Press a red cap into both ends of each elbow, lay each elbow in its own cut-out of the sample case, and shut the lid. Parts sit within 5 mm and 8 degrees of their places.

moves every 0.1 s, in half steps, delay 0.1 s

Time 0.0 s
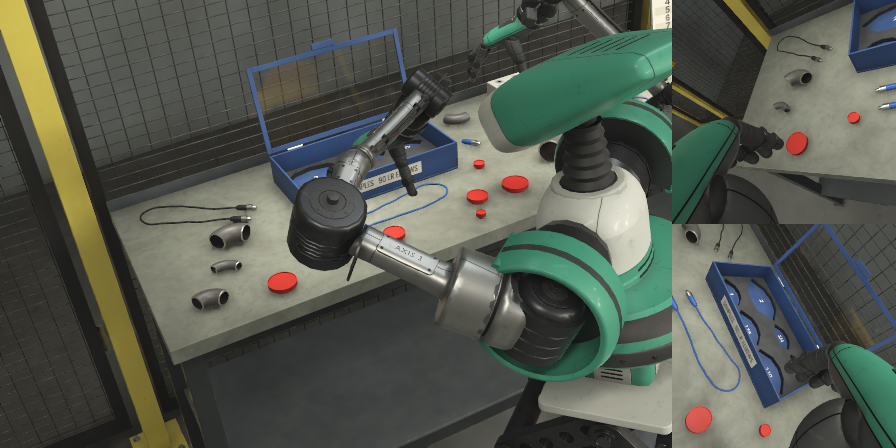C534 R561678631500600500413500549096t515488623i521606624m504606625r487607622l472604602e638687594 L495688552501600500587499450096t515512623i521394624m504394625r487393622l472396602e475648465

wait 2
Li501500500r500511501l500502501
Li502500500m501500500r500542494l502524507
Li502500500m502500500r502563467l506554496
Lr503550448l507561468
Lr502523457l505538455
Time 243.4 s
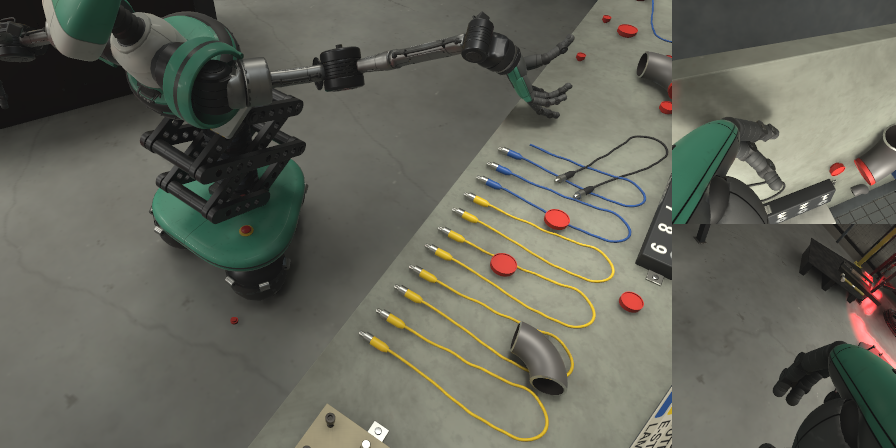C550 R301682491500600500473500404042t515518624i523575625m506575625r490540566l478539559e277687573 L618649477600491500491400497096t515536606i523383619m504433626r485372611l472430610e504667508

Lr500495496
Lr500496497
Lr500497498
hold
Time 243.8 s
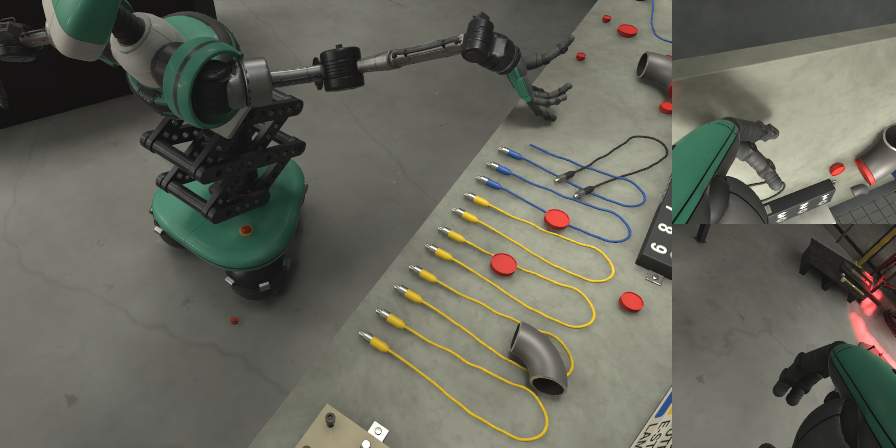C550 R301682491500600500473500404042t515518624i523575625m506575625r490540566l478539559e277687573 L618649477600491500491400497096t515536606i523383619m504433626r484365606l472430610e504667508

Lr500498499
L501496502r500498498
L501484502r499497498e503494491
L496468501
L484446501501498497500
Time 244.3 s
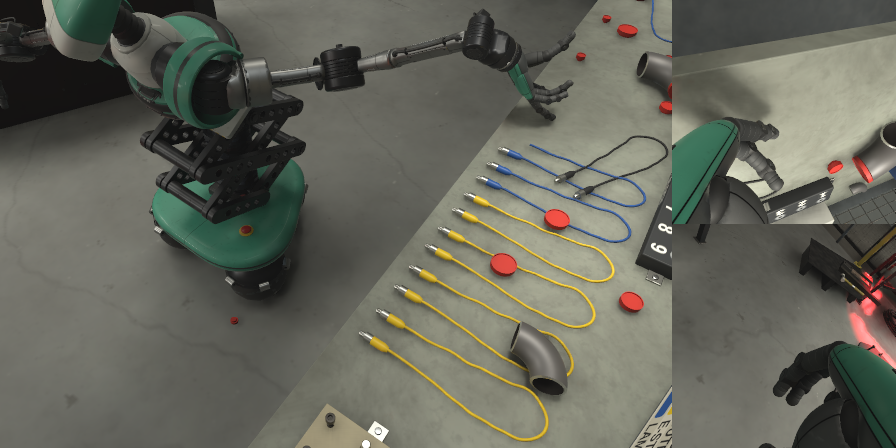C550 R301682491500600500473500404042t515518624i523575625m506575625r490540566l478539559e277688573 L618645477600491500491400497096t515536606i523383619m504433626r483361604l472430610e504665507

L463430504502498493500r500501500
L431440508502498487500
L400460510500496481500e477544569
L375482512501496477500e466564577
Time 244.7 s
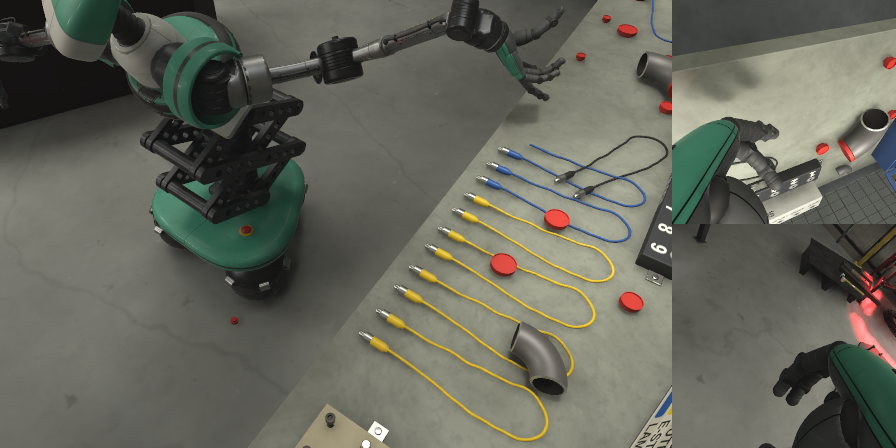C550 R301682491500600500473500404042t515518624i523575625m506575625r490540566l478539559e277687573 L603633479598482501482402496096t515536606i523383619m504433626r483362604l472430610e501666516

L360498511503496476500e458566577
L358520503505500484500e453564568
L364540497505504496500e455556555
L385572483509510516500e464544537
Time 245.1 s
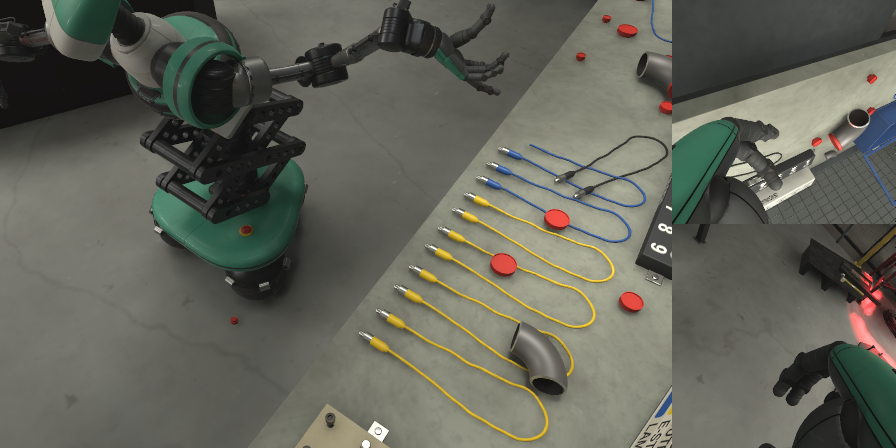C550 R301682491500600500473500404042t515518624i523575625m506575625r490540566l478539559e277688573 L573636480596471500471405494096t515536606i523383619m504433626r483362604l472430610e492680531

L408596471512518536500e475536521
L441616463513522553500e491526503
L467628456514524561500e502524487
L480634454516526566500
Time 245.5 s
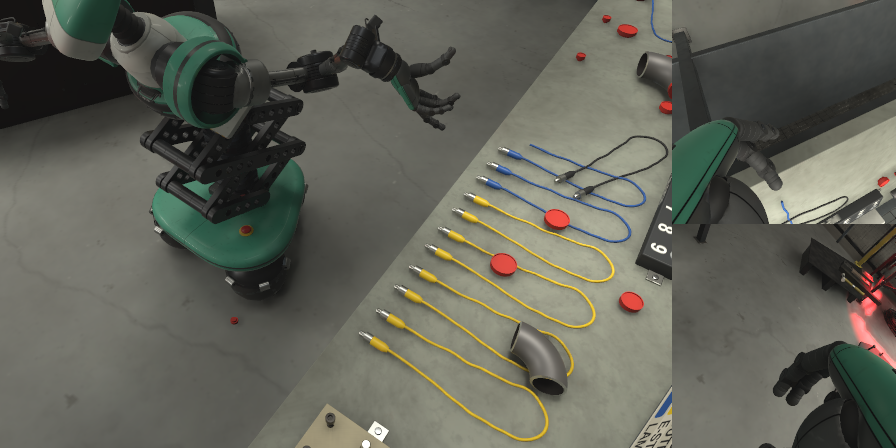C550 R301682491500600500473500404042t515518624i523575625m506575625r490540566l478539559e277687573 L560657473599498486496401487096t515536606i523383619m504433626r483362604l472430610e489685533

L486636452516528568500e512496485
L485632454515528565500e510476499
L478632459514528561500e509486495
L468634462512530555500e506492494
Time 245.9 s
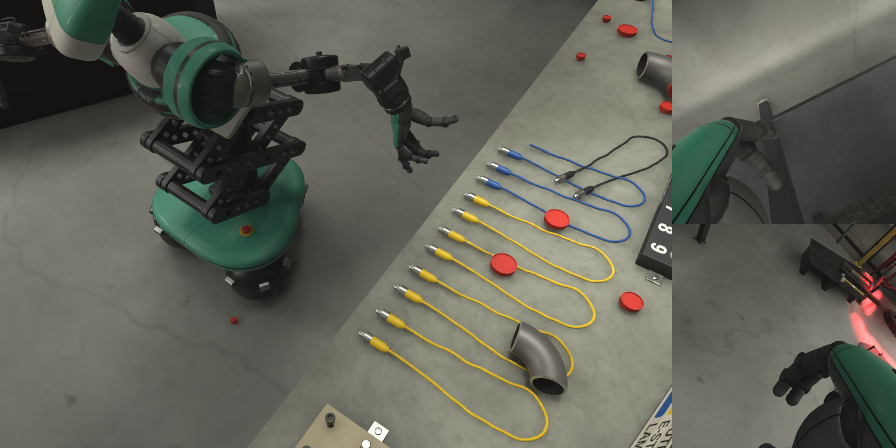C550 R301682491500600500473500404042t515518624i523575625m506575625r490540566l478539559e277687573 L555692462581550469541414470096t515536606i523383619m504433626r483362604l472430610e491684530

L458634463510530549500e503502495
L448630471509530541500e499512496
L439628474507530534500e493512504
L428624480506530525500e485520511
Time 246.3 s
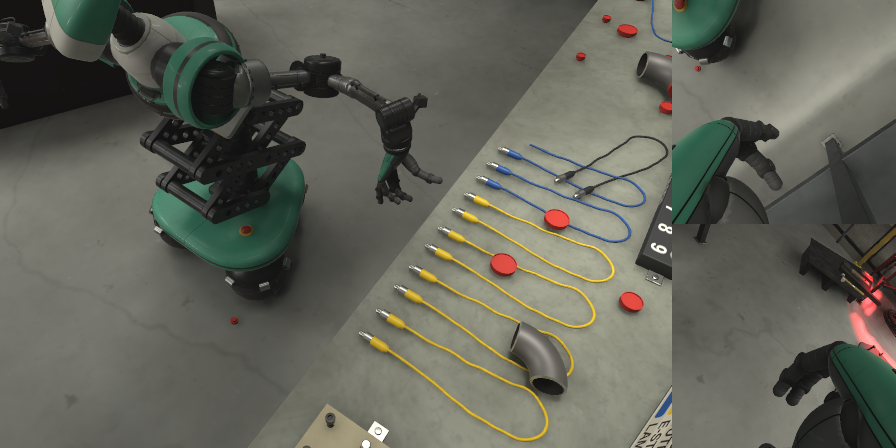C550 R301682491500600500473500404042t515518624i523575625m506575625r490540566l478539559e277687573 L545717456557572460556431454096t515536606i523383619m504433626r483362604l472430610e491685529

L417618485504528518500
L408614489500528513500
L403610494498528507500e465530528
L398608496497528503500e473496534
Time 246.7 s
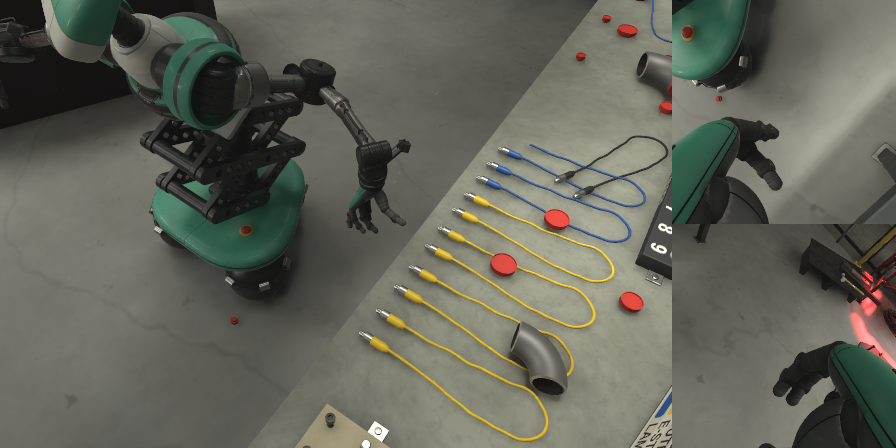C550 R301682491500600500473500404042t515518624i523575625m506575625r490540566l478539559e277688573 L526744452539579452553438442096t515536606i523383619m504433626r483362604l472430610e486691533

L396606497496528501500e494466525
L396604499496528499500e513452508
L396606499496528499500e526460489
L396606497496528501500e543466465
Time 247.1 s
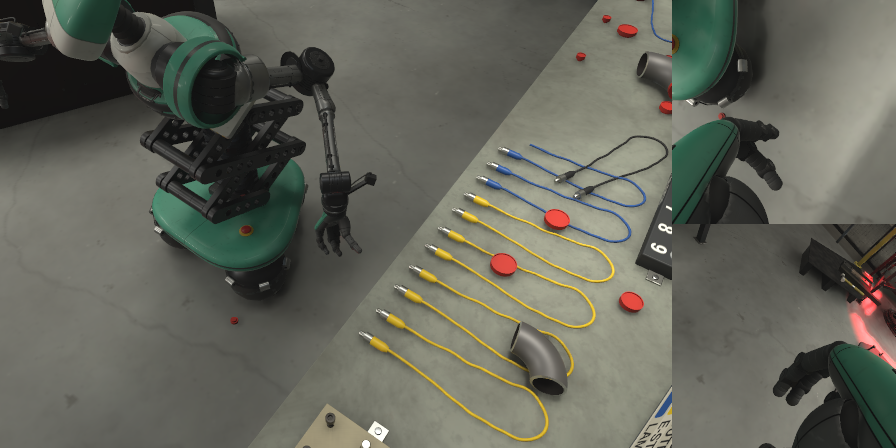C550 R301682491501600500473500404042t515518624i523575625m506575625r490540566l478539559e277687573 L503767451528577443540436434096t515536606i523383619m504433626r483362604l472430610e484687537

L396606499496528501500e537498454
L397606501496528501500e520534458
Re500500500 L394606499496530501500e499566465
L394606497498530501500e481584468
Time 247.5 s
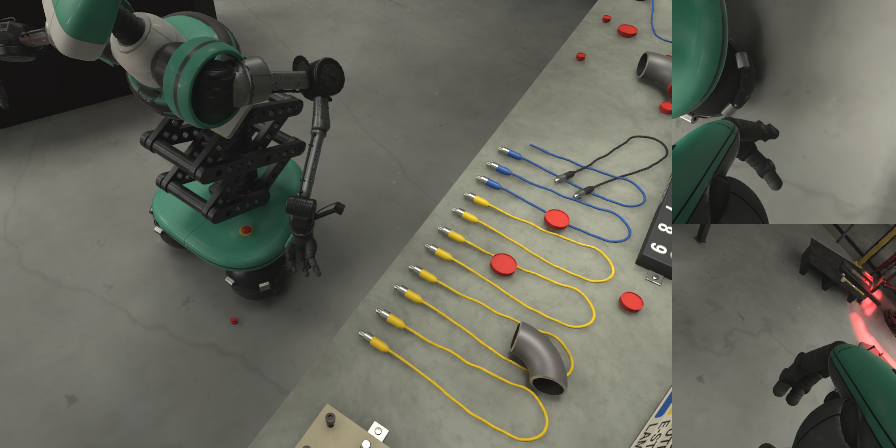C550 R301682491500600500473500404042t515518624i523575625m506575625r490540566l478539559e277687573 L480790451516575435526434430096t515536606i523383619m504433626r483362604l472430610e490687529

L396606497498528501500e469590470
L396604497496526501500e460588469
L396604497496528501500e453584467
L393604495496528501500e445582461
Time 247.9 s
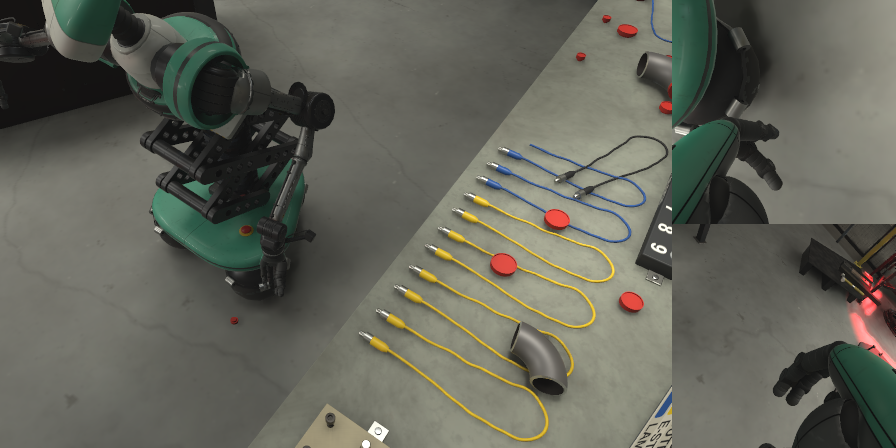C550 R301682491500600500473500404042t515518624i523575625m506575625r490540566l478539559e277688573 L457813450502572431511431428096t515536606i523383619m504433626r483362604l472430610e484706523

L394606497498528501500e450576445
L398604496498526501500e448570437
L402604497498526501500e440566434
L419602497498522501500e439558430
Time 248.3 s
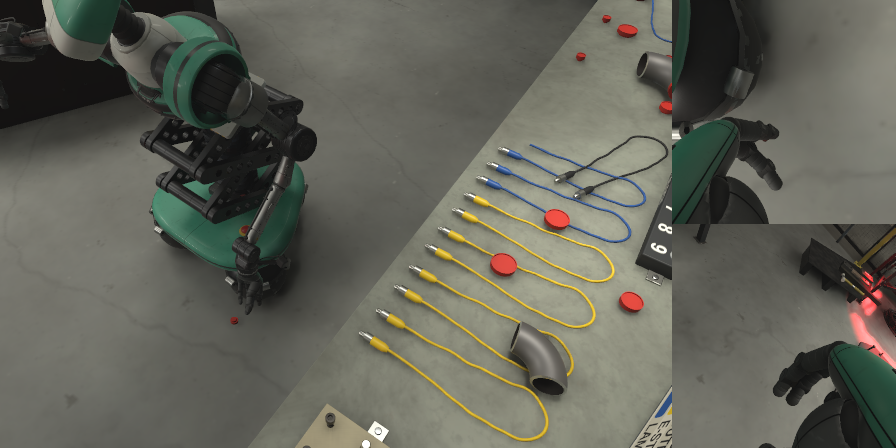C550 R301682491500600500473500404042t515518624i523575625m506575625r490540566l478539559e277687573 L434836449488570430496429430096t515536606i523383619m504433626r483362604l472430610e472723513

L442596498500516500500e439548430
L470576499500510500500e455532439
L490550501e469518458
L501526502
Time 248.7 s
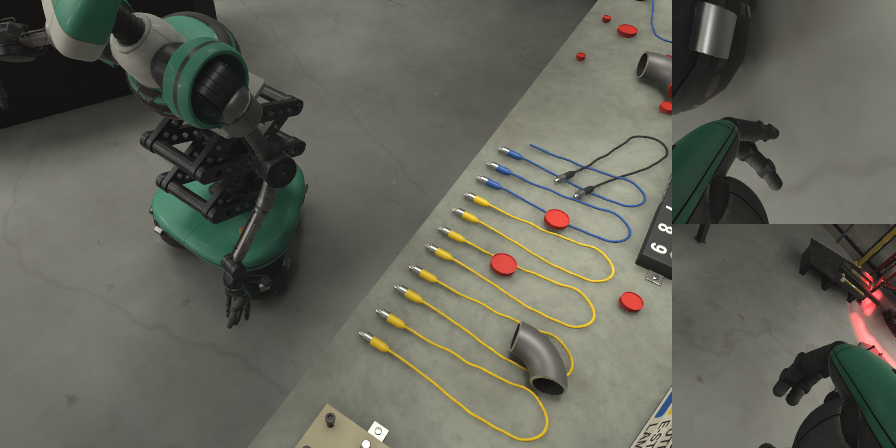C550 R301682491500600500473500404042t515518624i523575625m506575625r490540566l478539559e277687573 L423856448481569430489428432096t515536606i523383619m504433626r483362604l472430610e458734497

hold
hold
hold
hold
B503493500
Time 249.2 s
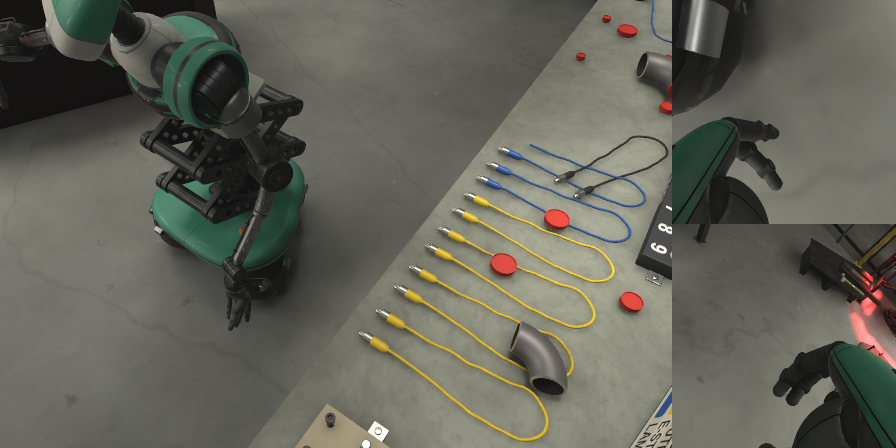C550 R301682491500600500473500404042t515518624i523575625m506575625r490540566l478539559e277687573 L423857448481569431489428431096t515536606i523383619m504433626r483362604l472430610e457735496

B508482500
R494502502500500500500 B512474500
B511475500
B506485500
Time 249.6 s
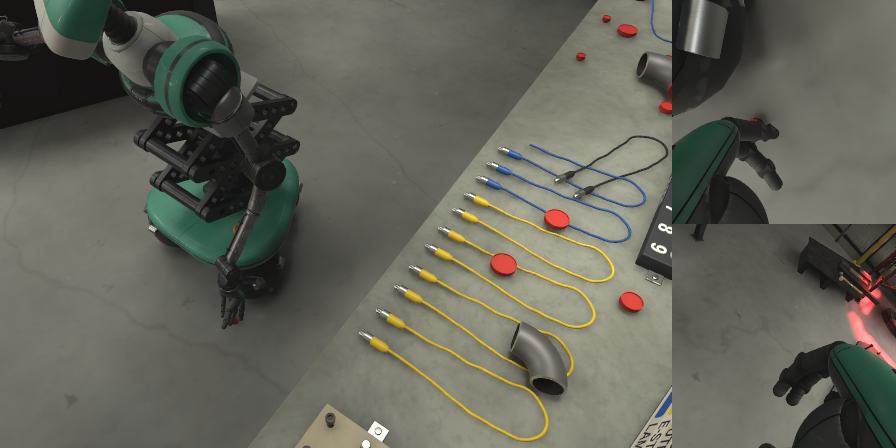C550 R292683493500600500473500404042t515518624i523575625m506575625r490540566l478539559e267687575 L415857450481570431489428431096t515536606i523383619m504433626r483362604l472430610e447735498

hold
hold
hold
hold
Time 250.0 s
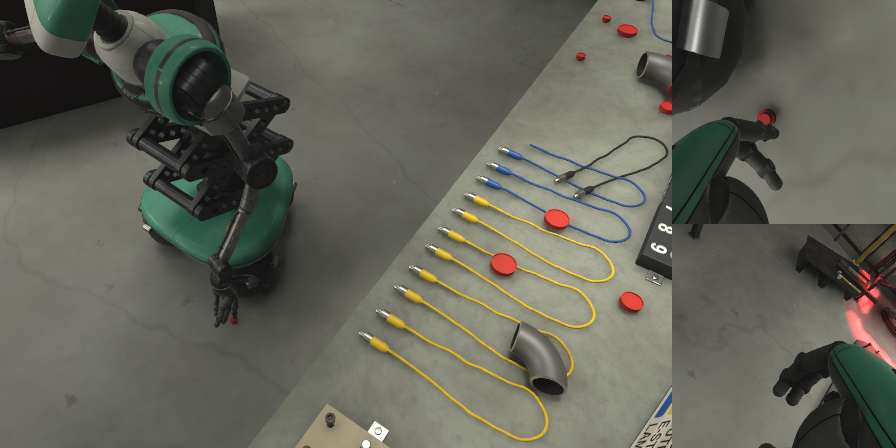C550 R291682493500600500473500404042t515518624i523575625m506575625r490540566l478539559e266687576 L413857451480570431489428431096t515536606i523383619m504433626r483362604l472430610e446735499

hold
hold
hold
hold
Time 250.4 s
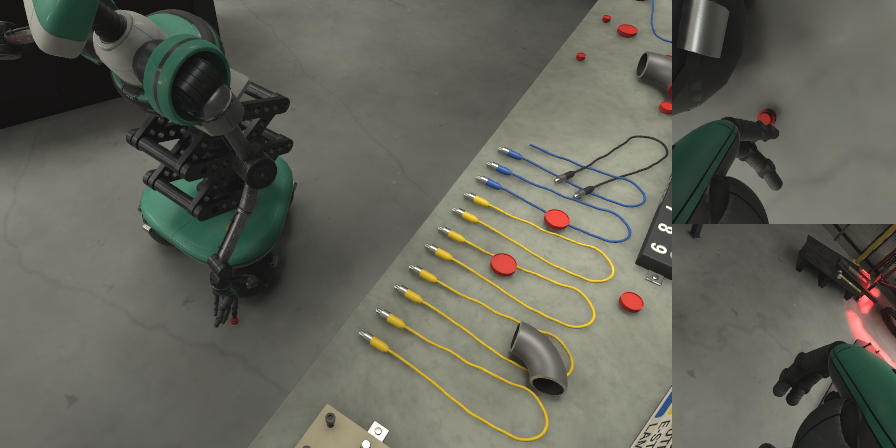C550 R291682494500600500473500404042t515518624i523575625m506575625r490540566l478539559e266687576 L412857451480570431489428431096t515536606i523383619m504433626r483362604l472430610e446735499

L501504502
L501510502
L502518506
L502522506
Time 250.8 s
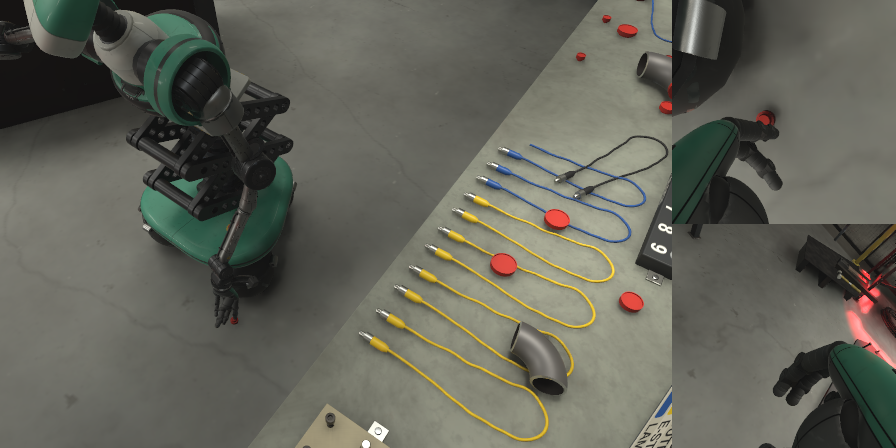C550 R291682493500600500473500404042t515518624i523575625m506575625r490540566l478539559e266687576 L413859452481570431489428431096t515536606i523383619m504433626r483362604l472430610e444735498

L501526508e482508477
L503528508
L504528507
L503524508
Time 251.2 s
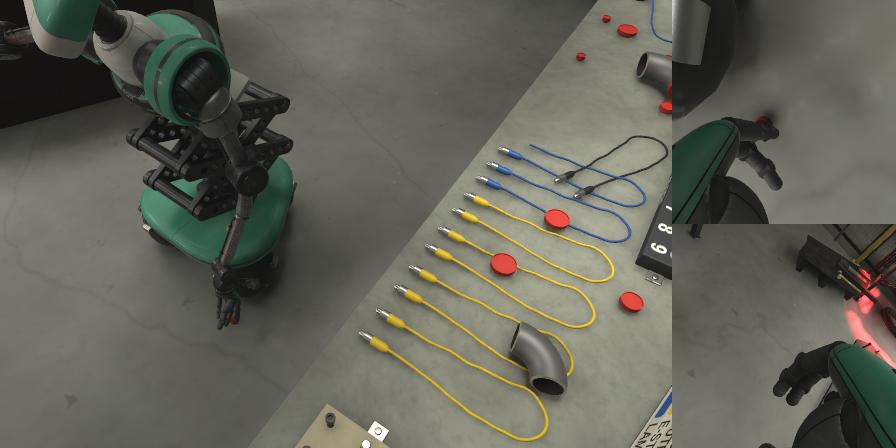C550 R291682493500600500473500404042t515518624i523575625m506575625r490540566l478539559e266687576 L413865453481569431489428431096t515536606i523383619m504433626r483362604l472430610e439737493

L502518506
L501512504
L501506502
hold
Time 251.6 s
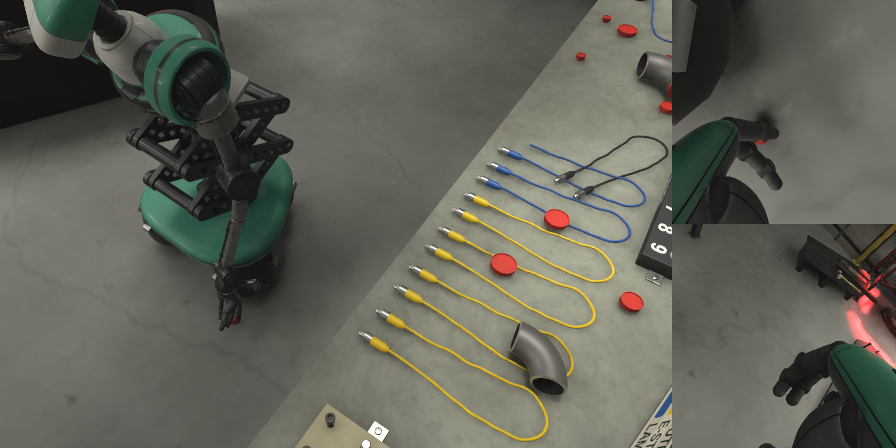C550 R291682493500600500473500404042t515518624i523575625m506575625r490540566l478539559e266687576 L413868454480569431489428431096t515536606i523383619m504433626r483362604l472430610e435738491

hold
hold
L501502502
L501504502
L501506502
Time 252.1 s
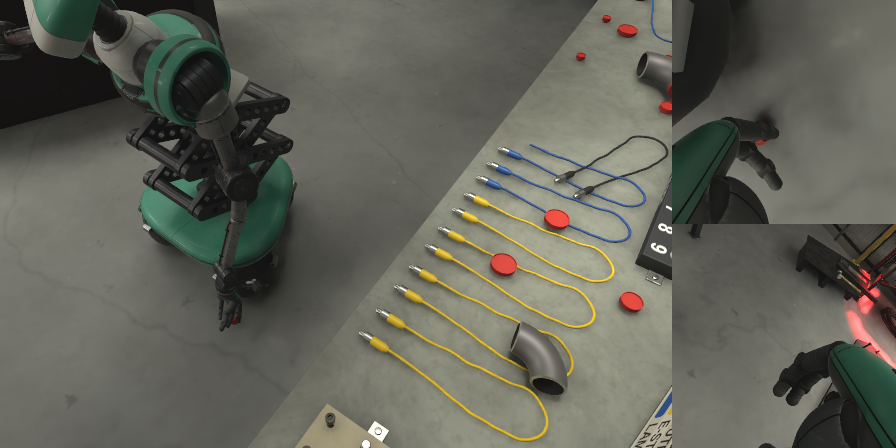C550 R291682493500600500473500404042t515518624i523575625m506575625r490540566l478539559e266687576 L414869454481570431489428431096t515536606i523383619m504433626r483362604l472430610e434738491

L502508499
L500510500
L500510500
L500506500
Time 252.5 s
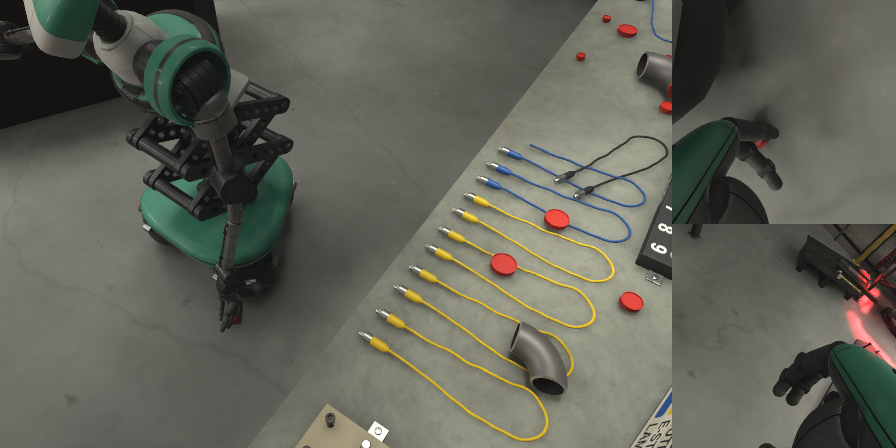C550 R291682493500600500473500404042t515518624i523575625m506575625r490540566l478539559e266687576 L414871454480569431489428431096t515536606i523383619m504433626r483362604l472430610e429739488

L500504500
hold
hold
hold
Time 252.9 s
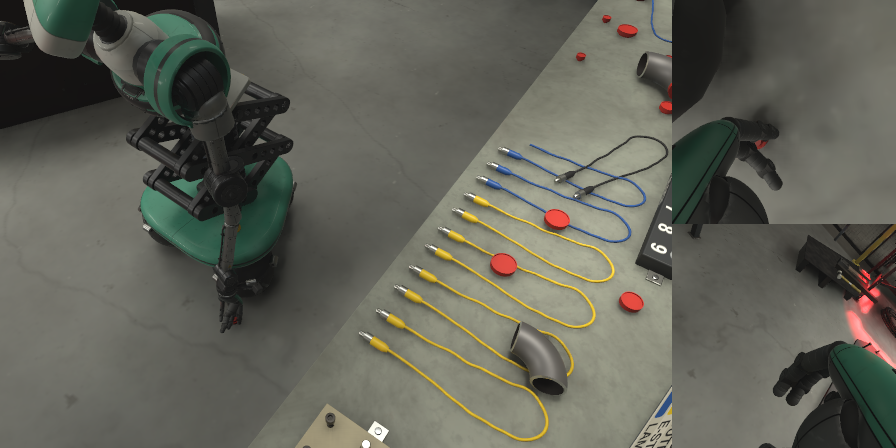C550 R291682493500600500473500404042t515518624i523575625m506575625r490540566l478539559e266687576 L414871454481570431489428431096t515536606i523383619m504433626r483362604l472430610e428739486

Lr501505504
Lr502506505
Lr502506505
Lr502507505
Lr501507505
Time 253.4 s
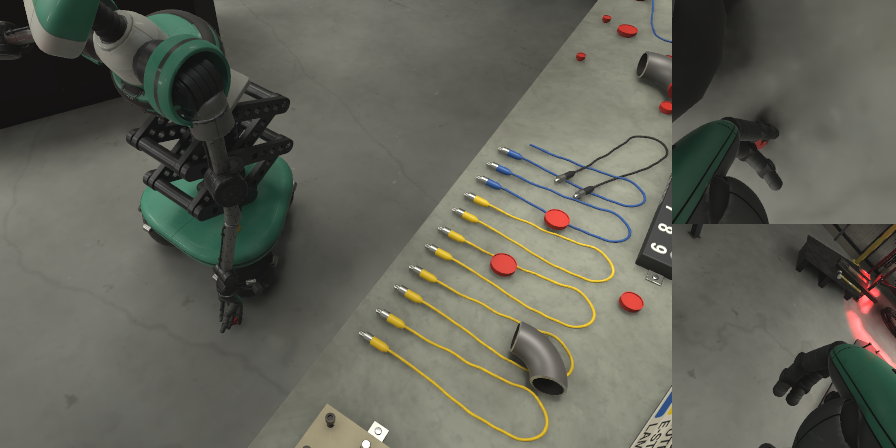C550 R291682493500600500473500404042t515518624i523575625m506575625r490540566l478539559e266687576 L414871454481570431489428431096t515536606i523383619m504433626r485369610l472430610e428739486

Lr501507504
Lr501507504
Lr501507504
Li499499499r501506503
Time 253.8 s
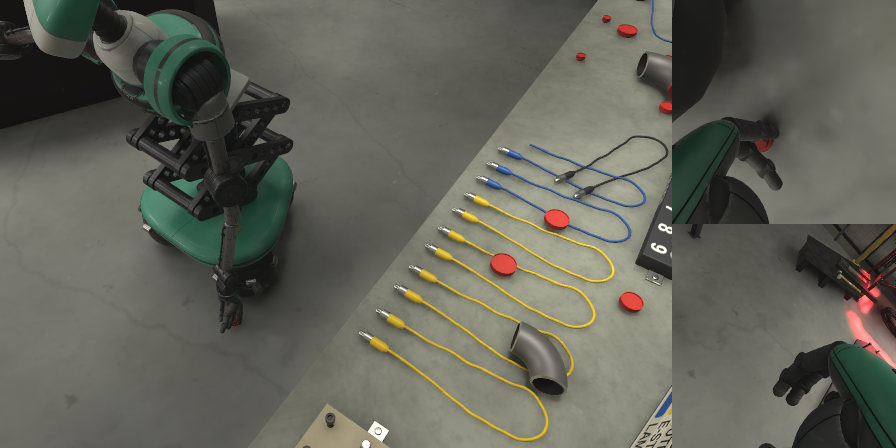C550 R291682493500600500473500404042t515518624i523575625m506575625r490540566l478539559e266687576 L414871454481570431489428431096t515536606i523383619m504433626r486378615l472430610e428739486

Li499498499r501507503
Li498497498r501507503
Li498497498
Li498497498r501503502
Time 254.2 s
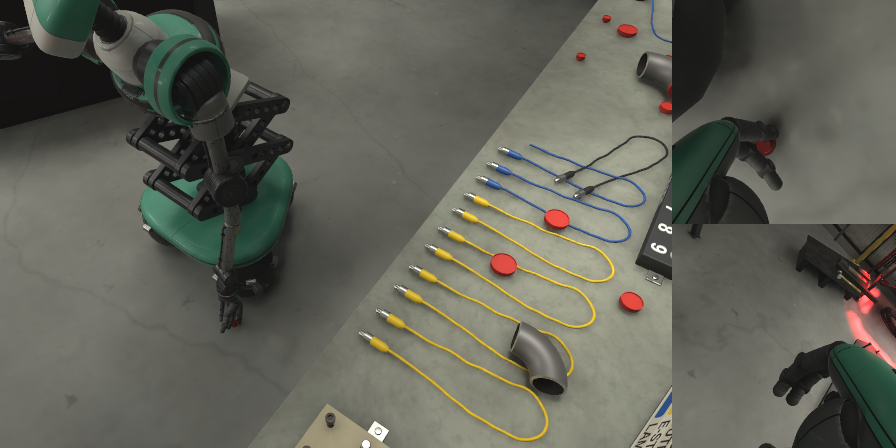C550 R291682493500600500473500404042t515518624i523575625m506575625r490540566l478539559e266687576 L414871454481570431489428431096t515536606i522382619m504433626r487386618l472430610e428739486

Li499497498r501503502
Li500497498r501501501
Li501497498r501498500
L500496500i502497498r501494498
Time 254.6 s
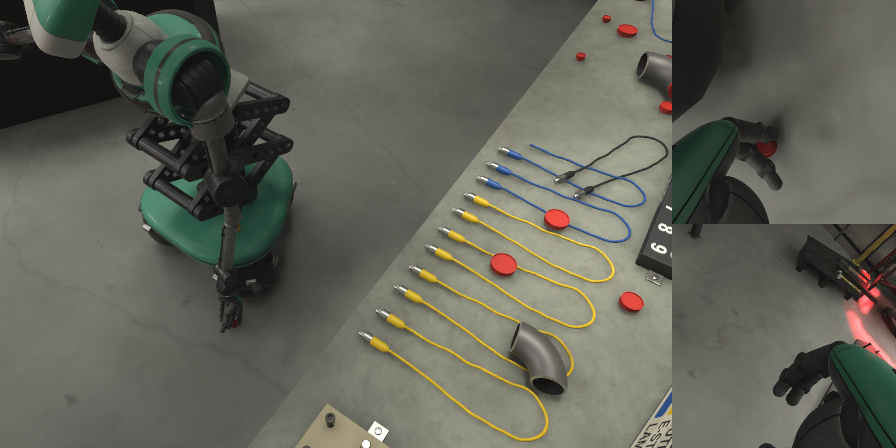C550 R291682493500600500473500404042t515518624i523575625m506575625r490540566l478539559e266687576 L414871454481570431489429431096t515536606i522384619m504433626r487388620l472430610e428739486

L500492500r501493497
L501480496i501497498r500497498
L499466492i500497498r499499499
L500452487r499502500e574484526
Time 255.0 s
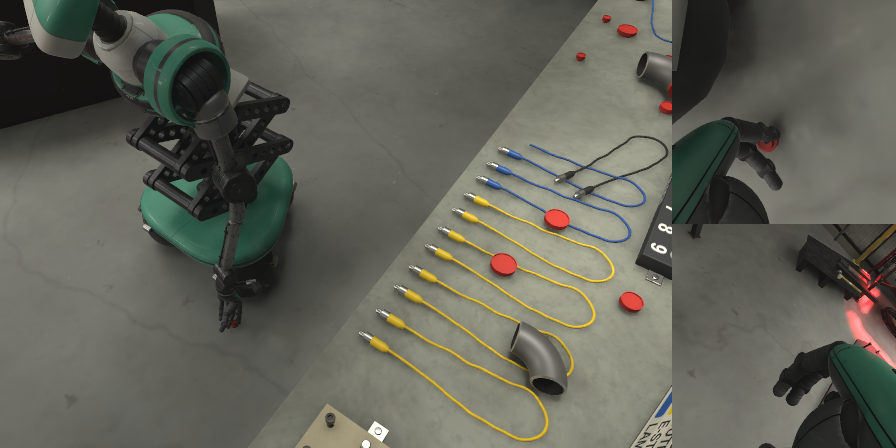C550 R291682493500600500473500404042t515518624i523575625m506575625r490540566l478539559e266687576 L414868454481570431489429431096t515536606i523384620m504433626r487382618l472430610e433738489

L497444484r500502501e571480518
L495450485500500500500i500497498r500502501
L496466489
L498482494
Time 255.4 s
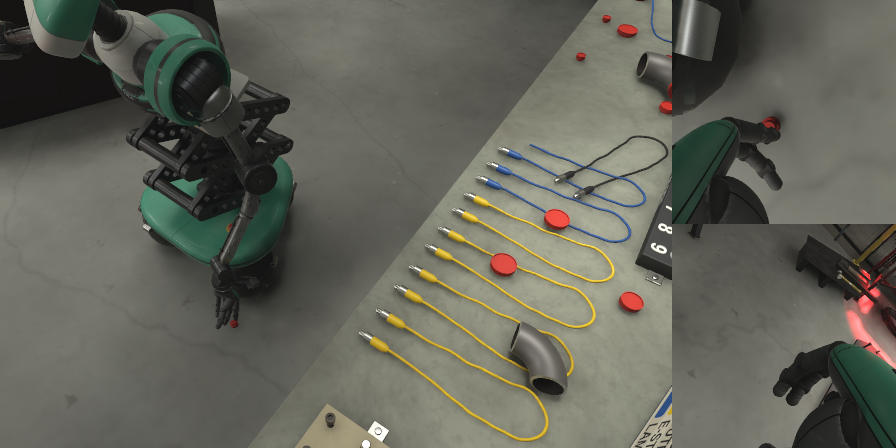C550 R291682493500600500473500404042t515518624i523575625m506575625r490540566l478539559e266687576 L413858451481570431489429430096t515536606i523385620m504433626r487384619l472430610e447735494

Li500497498
hold
hold
Li500497498
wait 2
Li500497498
hold
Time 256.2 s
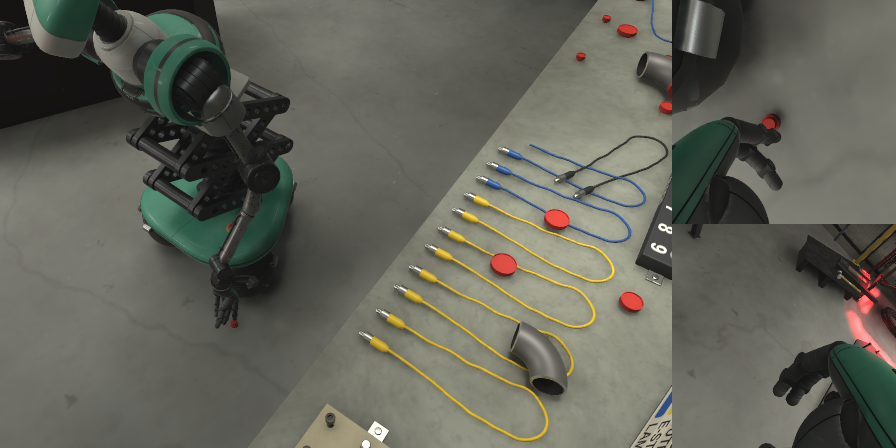C550 R291682493500600500473500404042t515518624i523575625m506575625r490540566l478539559e266687576 L413856450481570431489429431096t515536606i522388621m504433626r487385619l472430610e449734494

hold
Lr499493496
Li501497498
Lr499493496
Lr499493496
Lr499493496
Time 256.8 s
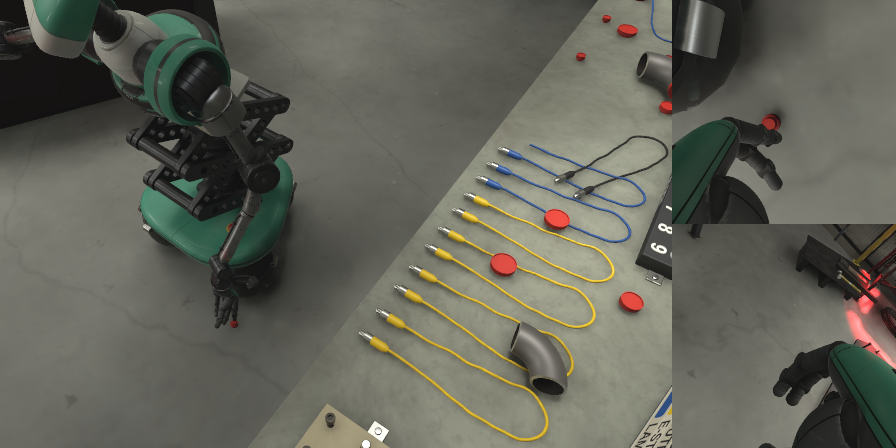C550 R291682493500600500473500404042t515518624i523575625m506575625r490540566l478539559e266687576 L413857450481570431489429431096t515536606i523388622m504433626r486376614l472430610e449734494

Lr499494496
Li500497499r499496497
Lr500497498
Li500497499
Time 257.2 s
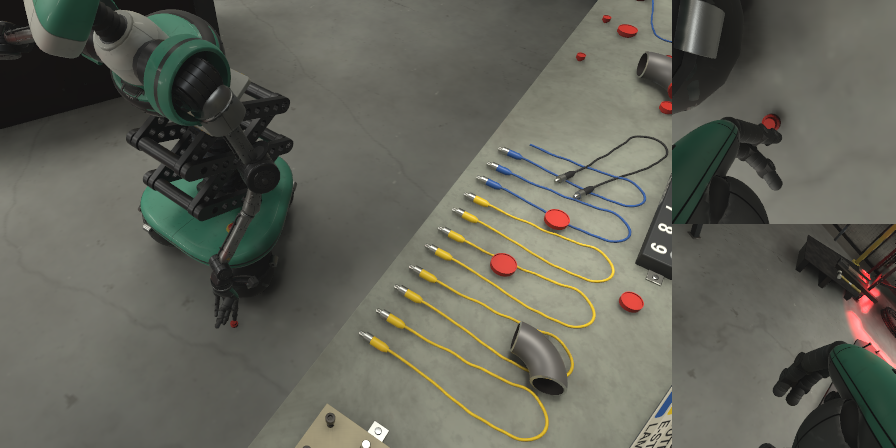C550 R291682493500600500473500404042t515518624i523575625m506575625r490540566l478539559e266687576 L413857450481570431489429431096t515536606i523386621m504433626r485369610l472430610e449734494

Li500497498r500499500
Li500497498r500499500
hold
Li501497499
L497500499497502499500
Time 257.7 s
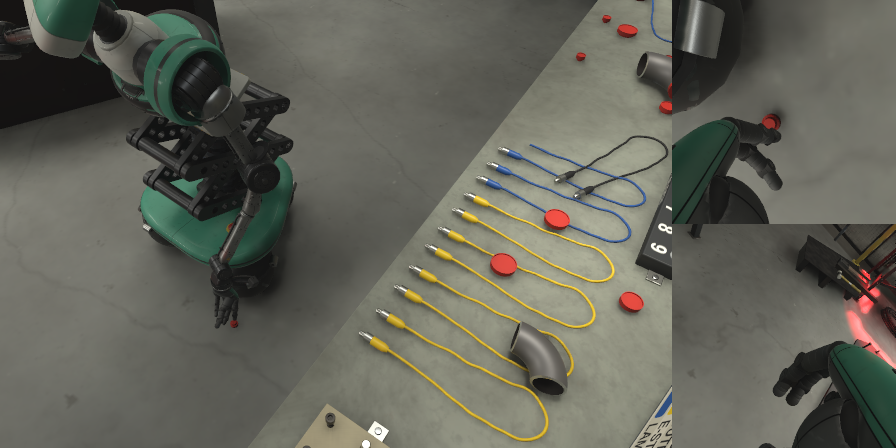C550 R291682493500600500473500404042t515518624i523575625m506575625r490540566l478539559e266687576 L413857450481570431489429431096t515536606i523387621m504433626r485367609l472430610e449734494

L495504497497504499500i500497498
L492508496497508499500i500497498
L492512494495510497500i500496498
L489514493492512496500i501493496
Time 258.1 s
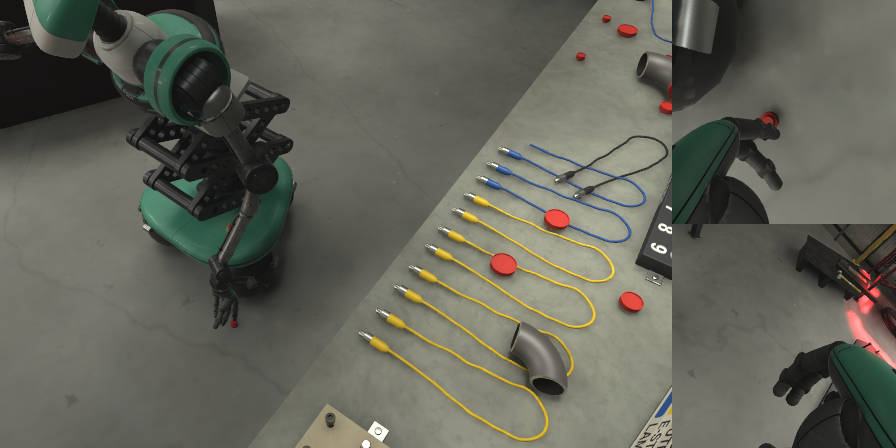C550 R291682493500600500473500404042t515518624i523575625m506575625r490540566l478539559e266687576 L412858450479569431485428433096t515536606i523382619m504433626r485367609l472430610e446735493

L489514493494512496500
L490512495495512497500
L490510495495512497500i500497498
L492510496495510497500
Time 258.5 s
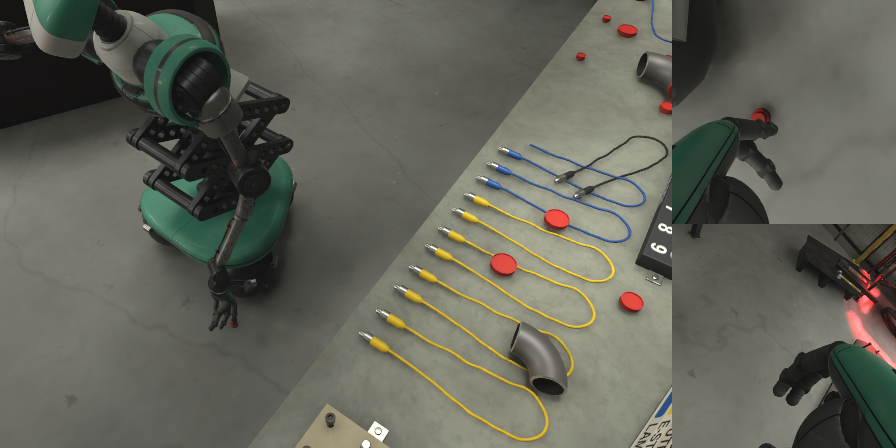C550 R291682493500600500473500404042t515518624i523575625m506575625r490540566l478539559e266687576 L409860448474566429478425437096t515536606i524379617m504433626r485367609l472430610e442736492

L494506496497506499500
Li500497498
L500500500
Li500497498
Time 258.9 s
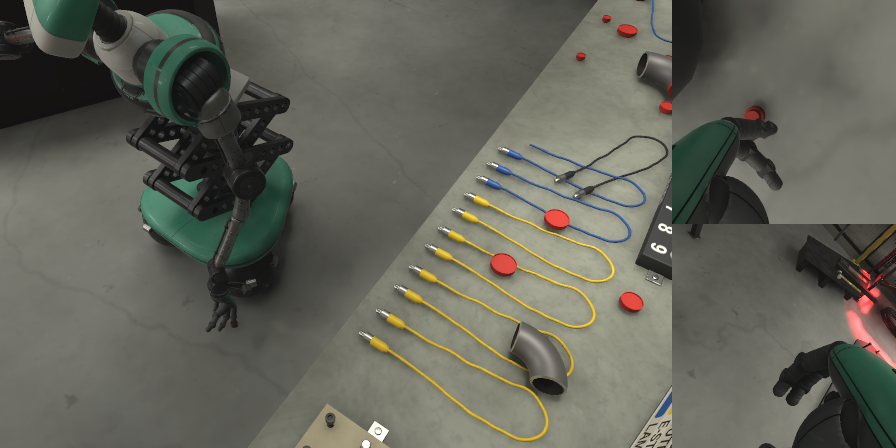C550 R291682493500600500473500404042t515518624i523575625m506575625r490540566l478539559e266687576 L408862448472565430474424440096t515536606i524378616m504433626r485367609l472430610e440737491

hold
Li500497498
L500502500
L503504501501500502500i500497498
L506508504502500506500
L509510508502500506500i500497498
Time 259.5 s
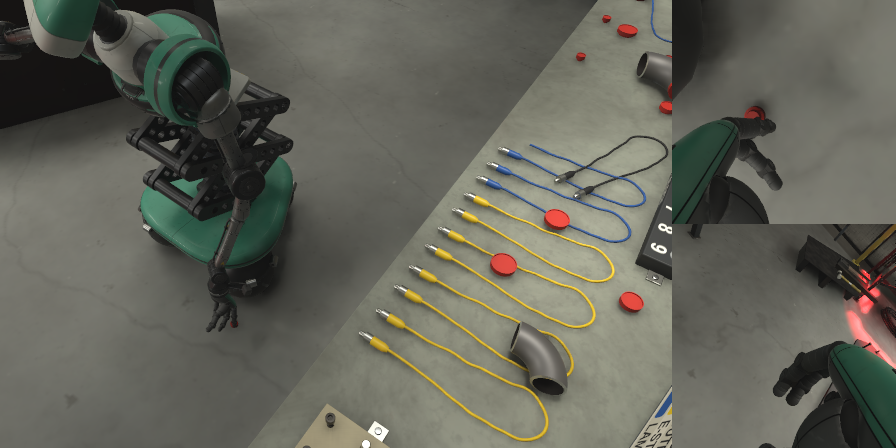C550 R291682493500600500473500404042t515518624i523575625m506575625r490540566l478539559e266687576 L408862448471565430475424440096t515536606i524375615m504433626r485367609l472430610e439737491

L507512508502500506500i501497498
L507514508503500508500
L509512508504500507500i501497498
L509510508504502505500i500497498
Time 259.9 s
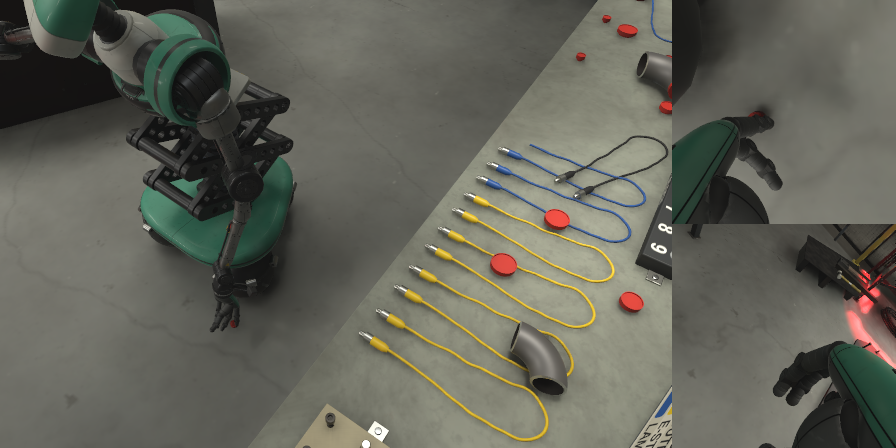C550 R291682493500600500473500404042t515518624i523575625m506575625r490540566l478539559e266687576 L410866450468565431479424439096t515536606i524372612m504433626r485367609l472430610e438737488

L506508506502502506500
L505506503501500504500i500497498
hold
hold
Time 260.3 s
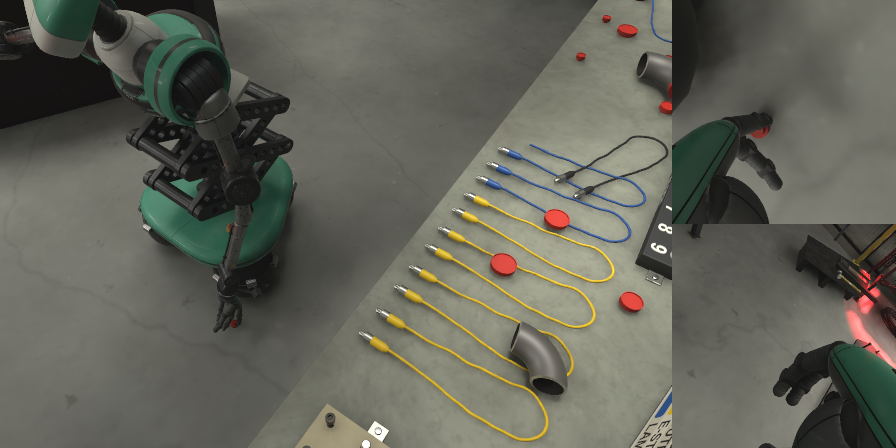C550 R291682493500600500473500404042t515518624i523575625m506575625r490540566l478539559e266687576 L411867451466565432481424438096t515536606i524369610m504433626r485367609l472430610e437737486

Li500498498
hold
L498500501
L498500501498500501500
L496498501496500499500
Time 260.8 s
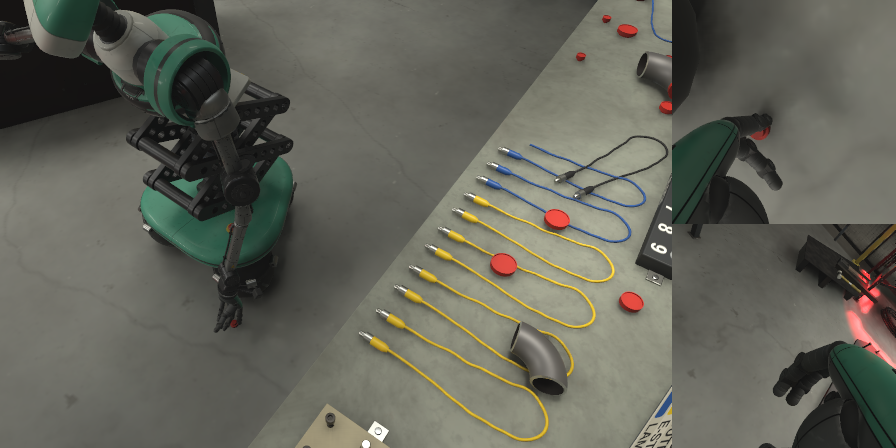C550 R291682493500600500473500404042t515518624i523575625m506575625r490540566l478539559e266687576 L411867451466565432481424438096t515536606i524369610m504433626r485367609l472430610e437737486

L495498504492500496500
L493498504492500494500
L497502503494498496500
L499506503497498497500
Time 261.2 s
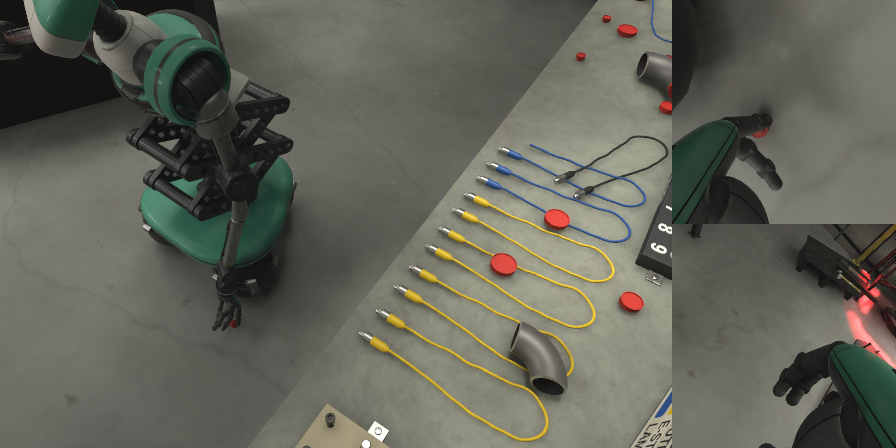C550 R291682494500600500473500404042t515518624i523575625m506575625r490540566l478539559e266687576 L410867451468562428479422442096t515536606i524369610m504433626r485367609l472430610e433738491

L501508502
L498508501
L501506502
L498504501
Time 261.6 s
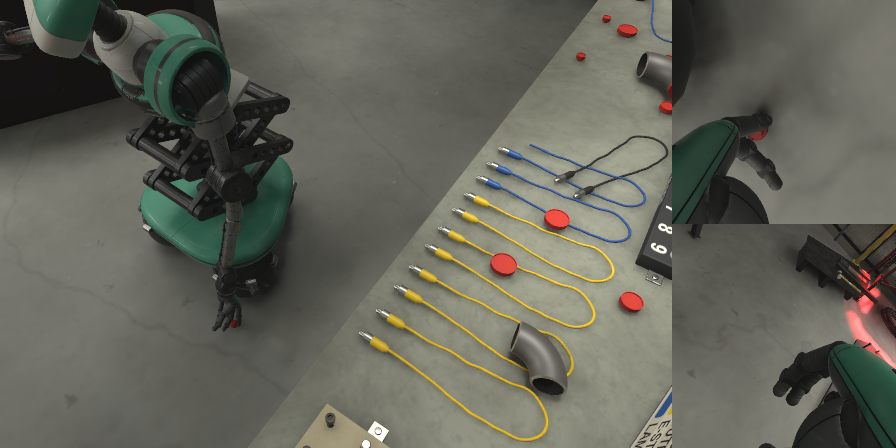C550 R291682493500600500473500404042t515518624i523575625m506575625r490540566l478539559e266687576 L410869451468562428479421442096t515536606i524369610m504433626r485367609l472430610e429739490

hold
hold
hold
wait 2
L500502500
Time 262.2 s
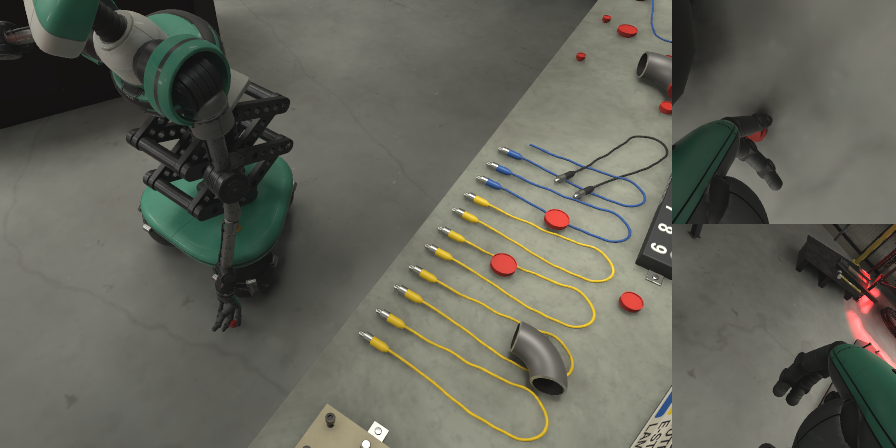C550 R291682493500600500473500404042t515518624i523575625m506575625r490540566l478539559e266687576 L410869451468562428479421442096t515536606i524369610m504433626r485367609l472430610e428739489

hold
L500504500
hold
L498502501
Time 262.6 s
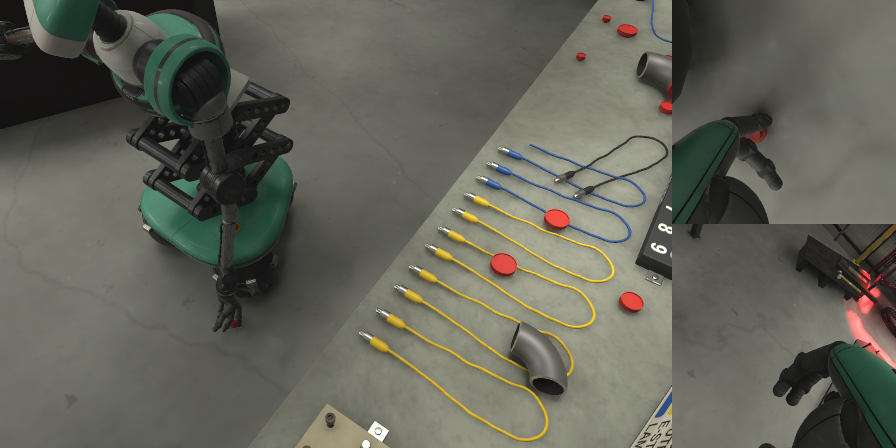C550 R291682494500600500473500404042t515518624i523575625m506575625r490540566l478539559e266687576 L410870451468562428479421442096t515536606i524369610m504433626r485368610l472430610e425739488

hold
Li500497498r499499499
hold
Li501497498
